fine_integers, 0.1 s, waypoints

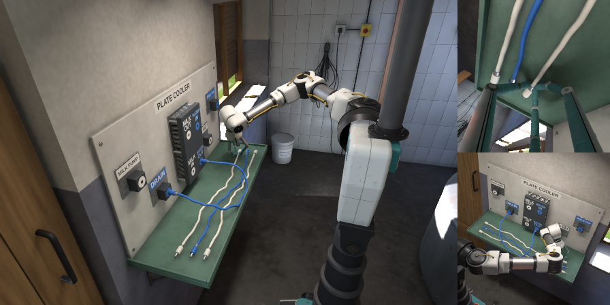R 577 -505 13, 2 -39 -92, 99 11 -2, 3, tips 0 -13 198, 3 4 199, -1 5 194. Base. Camera 99 709 782, 35 -79 -50, -92 -38 -4
57719,-50470,1318,18794,21106,-4088,267,0,-1318,19839,311,429,19946,-99,462,19445,0,0,0

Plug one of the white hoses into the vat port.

57754,-50446,1343,18694,21174,-4084,5014,0,1874,18488,-3487,-2033,17440,2600,-1498,17844,36,38,7
